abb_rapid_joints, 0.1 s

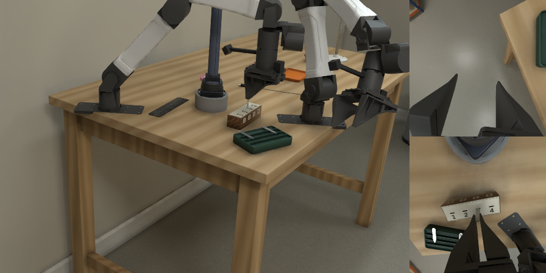R joints 83 41 59 80 90 23, 90 105 79, 0 1 -100, -87 49 1, 9. L joints -32 -22 138 44 62 85, 323 323 104, 51 -23 -83, -82 -42 -38, 75. Camera 1481 -11 565, -91 0 -41, -3 100 5
T_ROB_R: MoveAbsJ [83.3,40.7,58.9,79.8,89.9,22.5], vmax, fine, tool0;
T_ROB_R: g_MoveTo 8.8;
T_ROB_L: MoveAbsJ [-31.6,-21.9,137.7,43.8,62.4,85.1], vmax, fine, tool0;
T_ROB_L: g_MoveTo 75.0;

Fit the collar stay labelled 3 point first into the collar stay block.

T_ROB_R: MoveAbsJ [83.3,42.1,58.4,79.9,89.9,22.5], vmax, fine, tool0;
T_ROB_R: g_MoveTo 8.0;
